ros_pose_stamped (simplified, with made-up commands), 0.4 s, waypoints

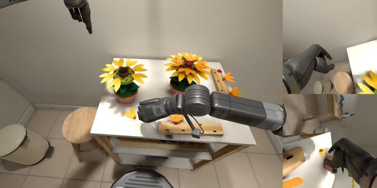R 366 12 883, 53 30 -79, -49 87 0, 13, tips 15 27 124, 15 67 125, 6 43 74, -10 40 66, -21 39 60. L 622 263 1094, 0 0 -100, -94 -35 0, 8, tips 15 -31 125, 16 -63 125, 7 -44 74, -10 -41 66, -21 -39 59. Base. Head 5 49. Camera 96 7 1358, 61 5 -79, 8 -100 0
right_pose: {position: {x: 0.3658, y: 0.0117, z: 0.8835}, orientation: {x: -0.238, y: 0.916, z: 0.083, w: 0.312}}
right_gripper: {position: 0.0133}
right_thumb: {thumb_x: 0.0153, thumb_y: 0.0268, thumb_z: 0.1240}
right_index: {index_x: 0.0154, index_y: 0.0669, index_z: 0.1254}
right_middle: {middle_x: 0.0063, middle_y: 0.0434, middle_z: 0.0742}
right_ring: {ring_x: -0.0097, ring_y: 0.0403, ring_z: 0.0662}
right_little: {little_x: -0.0212, little_y: 0.0394, little_z: 0.0599}
left_pose: {position: {x: 0.6217, y: 0.2630, z: 1.0937}, orientation: {x: 0.822, y: -0.570, z: 0.002, w: 0.001}}
left_gripper: {position: 0.0075}
left_thumb: {thumb_x: 0.0145, thumb_y: -0.0308, thumb_z: 0.1248}
left_index: {index_x: 0.0155, index_y: -0.0627, index_z: 0.1255}
left_middle: {middle_x: 0.0066, middle_y: -0.0440, middle_z: 0.0739}
left_ring: {ring_x: -0.0096, ring_y: -0.0406, ring_z: 0.0658}
left_little: {little_x: -0.0211, little_y: -0.0393, little_z: 0.0591}
base: {forward: 0.0000, left: 0.0000, turn_left: 0.000}
head: {pan: 0.082, tilt: 0.861}

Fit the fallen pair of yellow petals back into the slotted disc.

right_pose: {position: {x: 0.3733, y: 0.0602, z: 0.8537}, orientation: {x: -0.345, y: 0.857, z: 0.141, w: 0.355}}
right_gripper: {position: 0.0132}
right_thumb: {thumb_x: 0.0151, thumb_y: 0.0263, thumb_z: 0.1240}
right_index: {index_x: 0.0153, index_y: 0.0671, index_z: 0.1254}
right_middle: {middle_x: 0.0062, middle_y: 0.0434, middle_z: 0.0747}
right_ring: {ring_x: -0.0098, ring_y: 0.0402, ring_z: 0.0665}
right_little: {little_x: -0.0215, little_y: 0.0395, little_z: 0.0593}
left_pose: {position: {x: 0.6218, y: 0.2632, z: 1.0937}, orientation: {x: 0.822, y: -0.570, z: 0.002, w: 0.001}}
left_gripper: {position: 0.0073}
left_thumb: {thumb_x: 0.0146, thumb_y: -0.0309, thumb_z: 0.1248}
left_index: {index_x: 0.0151, index_y: -0.0627, index_z: 0.1255}
left_middle: {middle_x: 0.0065, middle_y: -0.0440, middle_z: 0.0735}
left_ring: {ring_x: -0.0097, ring_y: -0.0407, ring_z: 0.0652}
left_little: {little_x: -0.0214, little_y: -0.0394, little_z: 0.0587}
base: {forward: 0.0000, left: 0.0001, turn_left: 0.000}
